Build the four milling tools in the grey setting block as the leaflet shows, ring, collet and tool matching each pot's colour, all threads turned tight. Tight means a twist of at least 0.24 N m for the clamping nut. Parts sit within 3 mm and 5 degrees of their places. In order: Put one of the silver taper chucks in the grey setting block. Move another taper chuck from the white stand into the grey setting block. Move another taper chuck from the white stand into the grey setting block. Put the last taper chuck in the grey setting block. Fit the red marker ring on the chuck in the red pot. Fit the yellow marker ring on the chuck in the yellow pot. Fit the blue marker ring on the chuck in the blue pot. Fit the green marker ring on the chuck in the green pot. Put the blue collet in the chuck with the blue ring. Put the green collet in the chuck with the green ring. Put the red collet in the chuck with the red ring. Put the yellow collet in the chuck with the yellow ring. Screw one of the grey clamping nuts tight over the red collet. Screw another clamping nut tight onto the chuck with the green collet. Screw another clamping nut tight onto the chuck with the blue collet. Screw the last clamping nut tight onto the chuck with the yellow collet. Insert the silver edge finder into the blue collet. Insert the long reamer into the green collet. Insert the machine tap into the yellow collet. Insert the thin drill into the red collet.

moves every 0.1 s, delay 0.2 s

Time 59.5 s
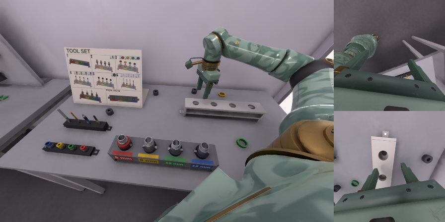C546 R543584363499600500479499598062e602541321 L386554218499600499428500570110e384535155 E466546

R541511531501505499500
R541512531501506500500
R540514531500506500500
R540515532500505499500
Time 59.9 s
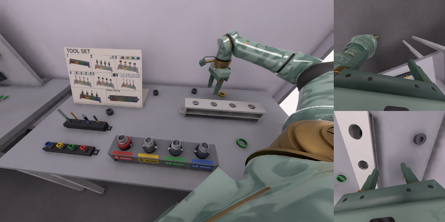C546 R561588376498600500487499599062e605541319 L386554218499600499428500570110e384535155 E466546

R538517530501505499500
R534519527501505499500
R529521523501505500500
R519520515501503500500
